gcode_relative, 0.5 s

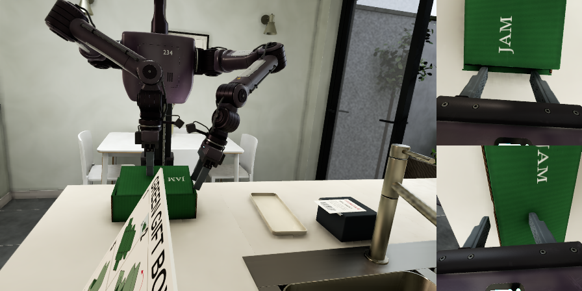R 464 -17 113, 6 0 -100, 100 0 6, 63. L 506 121 87, 1 -38 -92, -100 1 -1, 69. Base. Camera 1302 9 388, -95 21 -22, 20 98 7

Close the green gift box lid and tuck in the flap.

T1 G91 G1 X-1.9 Y-0.2 Z-21.8 A-0.3 B4.7 C0.0 S63.0
T2 G91 G1 X0.0 Y0.0 Z0.0 A0.0 B0.0 C0.0 S69.5
